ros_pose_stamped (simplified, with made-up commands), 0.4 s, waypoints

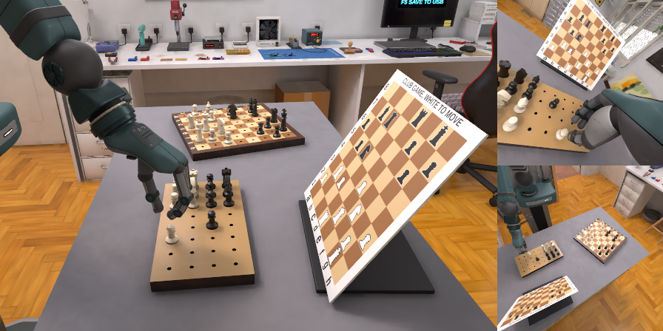R 542 -152 938, -1 0 -100, 95 -33 -1, 13, tips 15 33 125, 24 61 126, 6 61 125. Camera 675 -660 1274, -1 89 -46, 100 1 0
pose: {position: {x: 0.5417, y: -0.1519, z: 0.9382}, orientation: {x: -0.814, y: -0.581, z: 0.002, w: 0.001}}
gripper: {position: 0.0130}
thumb: {thumb_x: 0.0150, thumb_y: 0.0329, thumb_z: 0.1248}
index: {index_x: 0.0237, index_y: 0.0609, index_z: 0.1256}
middle: {middle_x: 0.0061, middle_y: 0.0608, middle_z: 0.1252}

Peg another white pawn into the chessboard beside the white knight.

pose: {position: {x: 0.5431, y: -0.1513, z: 0.8995}, orientation: {x: -0.814, y: -0.580, z: 0.002, w: 0.000}}
gripper: {position: 0.0128}
thumb: {thumb_x: 0.0149, thumb_y: 0.0329, thumb_z: 0.1248}
index: {index_x: 0.0237, index_y: 0.0617, index_z: 0.1256}
middle: {middle_x: 0.0068, middle_y: 0.0603, middle_z: 0.1252}
